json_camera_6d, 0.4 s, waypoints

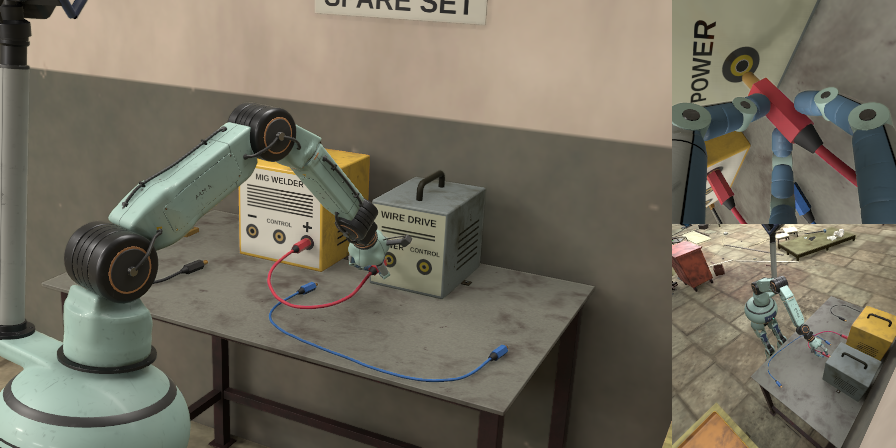R 97 102 2098, 21 46 86, -47 82 -32, 24, tips 0 -21 145, 18 7 145, -17 8 145. Camera 840, 2 -95 -32
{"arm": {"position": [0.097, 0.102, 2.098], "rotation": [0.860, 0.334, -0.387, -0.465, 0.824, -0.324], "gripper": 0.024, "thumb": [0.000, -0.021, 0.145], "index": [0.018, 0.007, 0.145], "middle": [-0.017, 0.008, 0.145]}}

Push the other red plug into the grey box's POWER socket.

{"arm": {"position": [0.101, 0.100, 2.105], "rotation": [0.846, 0.341, -0.411, -0.491, 0.798, -0.349], "gripper": 0.009, "thumb": [0.000, -0.014, 0.142], "index": [-0.001, 0.002, 0.136], "middle": [0.000, 0.001, 0.137]}}
